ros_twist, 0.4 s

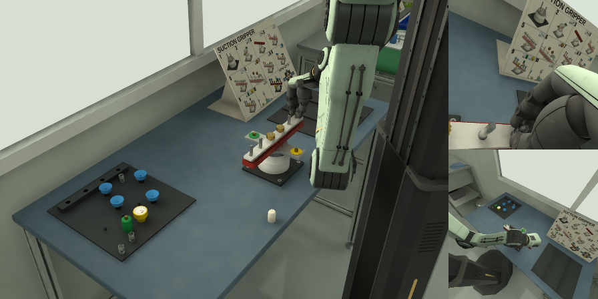R 47 -469 152, 1 -1 -100, 29 -96 1, 6, tips 20 43 148, 31 67 150, 8 68 150, -13 50 71. Base. Camera 411 812 916, -8 -82 -57, -100 10 -1

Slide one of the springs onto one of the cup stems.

twist: {linear: {x: 0.000, y: 0.000, z: 0.003}, angular: {x: 0.00, y: 0.00, z: 0.00}}
gripper: {position: 0.004}
thumb: {thumb_x: 0.000, thumb_y: -0.013, thumb_z: 0.004}
index: {index_x: 0.002, index_y: 0.006, index_z: 0.003}
middle: {middle_x: 0.001, middle_y: 0.008, middle_z: 0.003}
ring: {ring_x: 0.000, ring_y: 0.000, ring_z: 0.000}
cmd_vel: {linear: {x: 0.000, y: 0.000}, angular: {z: 0.000}}
